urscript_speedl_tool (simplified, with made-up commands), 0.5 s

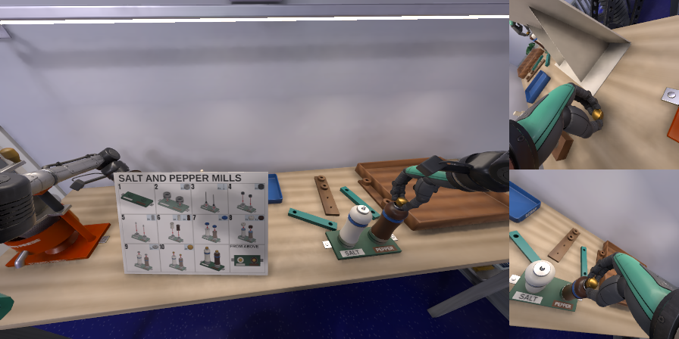R 375 333 297, 1 100 -1, 10 1 100, 16, tips 15 32 124, 24 63 125, 6 63 125, -10 41 57, -21 40 52. L -411 497 409, 0 100 0, -90 0 43, 15, tips 15 -30 124, 24 -61 125, 6 -59 125, -10 -43 56, -22 -42 51. Base. Camera 511, -1 60 80, 100 2 0

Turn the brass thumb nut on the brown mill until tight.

right: speedl(in_tool([0.000, 0.001, -0.001, -0.01, 0.00, 0.66]), a=5)
right: rq_move(206)
right: set_thumb([-0.004, -0.028, 0.008])
right: set_index([0.002, 0.013, 0.003])
right: set_middle([0.000, 0.013, 0.004])
right: set_ring([0.000, -0.002, 0.000])
right: set_little([-0.001, 0.001, 0.002])
left: speedl(in_tool([0.000, 0.000, 0.000, 0.00, 0.00, 0.00]), a=5)
left: rq_move(253)
left: set_thumb([0.000, 0.000, 0.000])
left: set_index([0.000, 0.000, 0.000])
left: set_middle([0.000, 0.000, 0.000])
left: set_ring([0.000, 0.000, 0.000])
left: set_little([0.000, 0.000, 0.000])
set_base([0.000, 0.000, 0.000])
